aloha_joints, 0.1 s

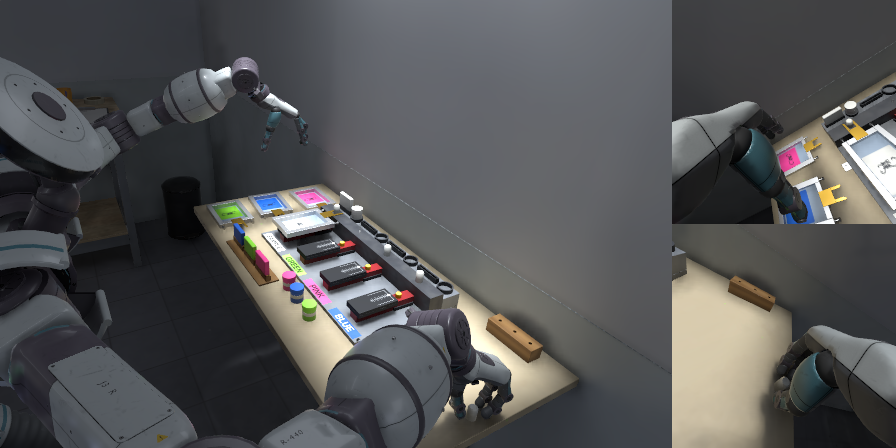R joints 140 75 -114 101 64 -55 52, 770 -529 887, 0 0 -100, 96 -28 0, 28, tips 21 34 153, 34 83 154, 9 82 155. L joints 126 63 -68 91 74 -81 27, 824 433 1124, 0 0 -100, -100 0 0, 119, tips 22 14 152, 30 -130 154, 6 -130 154. Torso joints 336. Base. Camera 189 -933 1616, 47 75 -46, 86 -51 4
[2.200, 1.092, -1.188, 1.594, 1.299, -1.413, 0.469, 1.00, 0.022, 0.014, 0.152, 0.030, -0.130, 0.154, 0.006, -0.130, 0.154, 2.449, 1.318, -1.986, 1.765, 1.117, -0.967, 0.900, 0.24, 0.021, 0.034, 0.153, 0.034, 0.083, 0.154, 0.009, 0.082, 0.155, 0.336, 0.000, 0.000, 0.000]

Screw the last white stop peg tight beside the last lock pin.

[2.200, 1.092, -1.188, 1.593, 1.299, -1.413, 0.470, 1.00, 0.022, 0.014, 0.152, 0.030, -0.130, 0.154, 0.006, -0.130, 0.154, 2.450, 1.318, -1.986, 1.766, 1.117, -0.967, 0.900, 0.20, 0.021, 0.037, 0.153, 0.033, 0.081, 0.154, 0.009, 0.078, 0.155, 0.336, 0.000, 0.000, 0.000]
